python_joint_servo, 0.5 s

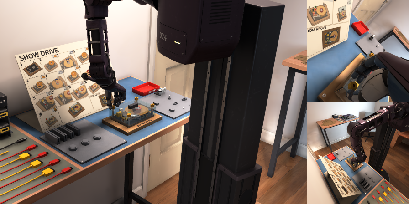R joints 29 82 -114 100 -124 49 19, 26 -468 76, 0 0 -100, -91 -42 0, 21, tips 13 22 104, 20 56 106, 5 56 105, -8 34 55, -18 33 50. Torso joints 915. Base. Camera 719 799 754, -52 -75 -41, -83 55 6
arm.servo_j([0.502, 1.436, -1.997, 1.749, -2.172, 0.860, 0.326])
arm.gripper.move(0.021)
arm.move_thumb(0.013, 0.022, 0.104)
arm.move_index(0.020, 0.056, 0.106)
arm.move_middle(0.005, 0.056, 0.105)
arm.move_ring(-0.008, 0.034, 0.055)
arm.move_little(-0.018, 0.033, 0.050)
torso.move(0.915)
base.move(0.000, 0.000, 0.000)

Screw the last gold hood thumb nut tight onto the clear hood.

arm.servo_j([0.505, 1.437, -1.993, 1.747, -2.159, 0.861, 0.321])
arm.gripper.move(0.009)
arm.move_thumb(0.013, 0.024, 0.105)
arm.move_index(0.020, 0.047, 0.105)
arm.move_middle(0.005, 0.046, 0.105)
